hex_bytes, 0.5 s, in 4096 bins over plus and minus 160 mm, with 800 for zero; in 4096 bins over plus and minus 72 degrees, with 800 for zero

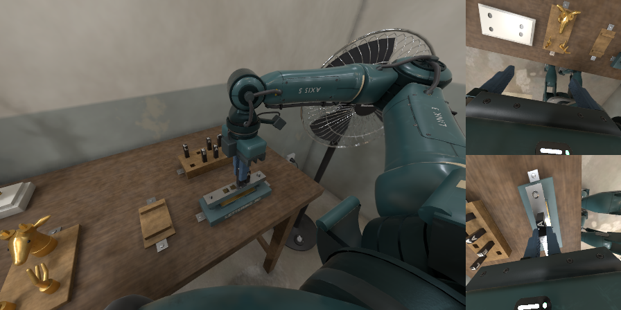R 20 294 300, -1 100 0, 51 0 -86, 13. L -384 105 9, 0 100 0, 86 0 52, 110. Base. Head -31 38. Camera 1196, 0 62 79, 100 0 0

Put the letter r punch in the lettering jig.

8038018A3800800800FED800800800800800800000800800800800800
